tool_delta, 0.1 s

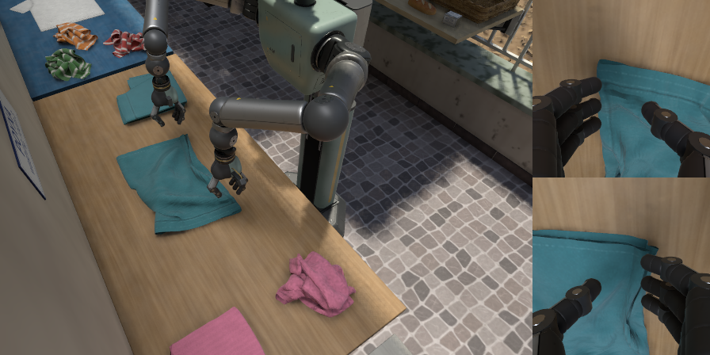R -371 934 1058, -4 100 -3, 83 5 55, 39, tips 0 -30 145, 23 28 147, 0 28 146, -23 28 147. L -131 936 726, -4 100 -3, -83 -5 -55, 40, tips 0 30 145, 23 -28 147, 0 -28 147, -23 -28 147. Base. Camera 1898, -1 77 64, 100 1 0

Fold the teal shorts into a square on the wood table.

R501475502500500500488t500511497i500494499m500495499r500494499 L497519502501500503496t500499500i500501500m500501500r500502500 B500500500
